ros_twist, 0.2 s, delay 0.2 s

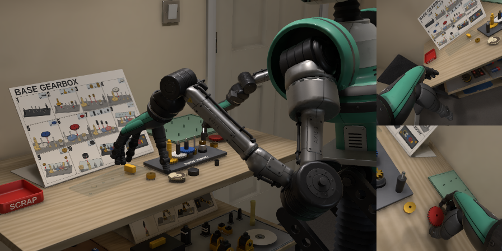R 575 -221 22, 0 0 -100, 97 25 0, 42, tips 15 8 124, 15 86 125, 6 44 74, -10 40 66, -21 39 59. L 315 456 174, 0 0 -100, -100 0 0, 96, tips 15 12 123, 21 -106 124, 4 -106 125, -13 -107 122, -28 -104 102. Base. Camera -413 1284 580, 57 -77 -28, -80 -59 0

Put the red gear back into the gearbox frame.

right_twist: {linear: {x: 0.000, y: 0.000, z: 0.000}, angular: {x: 0.00, y: 0.00, z: 0.00}}
right_gripper: {position: 0.037}
right_thumb: {thumb_x: 0.002, thumb_y: 0.020, thumb_z: 0.000}
right_index: {index_x: 0.000, index_y: -0.020, index_z: 0.000}
right_middle: {middle_x: 0.000, middle_y: 0.000, middle_z: 0.000}
right_ring: {ring_x: 0.000, ring_y: 0.000, ring_z: 0.000}
right_little: {little_x: 0.000, little_y: 0.000, little_z: 0.000}
left_twist: {linear: {x: 0.000, y: 0.000, z: 0.000}, angular: {x: 0.00, y: 0.00, z: 0.00}}
left_gripper: {position: 0.096}
left_thumb: {thumb_x: 0.000, thumb_y: 0.000, thumb_z: 0.000}
left_index: {index_x: 0.000, index_y: 0.000, index_z: 0.000}
left_middle: {middle_x: 0.000, middle_y: 0.000, middle_z: 0.000}
left_ring: {ring_x: 0.000, ring_y: 0.000, ring_z: 0.000}
left_little: {little_x: 0.000, little_y: 0.000, little_z: 0.000}
cmd_vel: {linear: {x: 0.000, y: 0.000}, angular: {z: 0.00}}
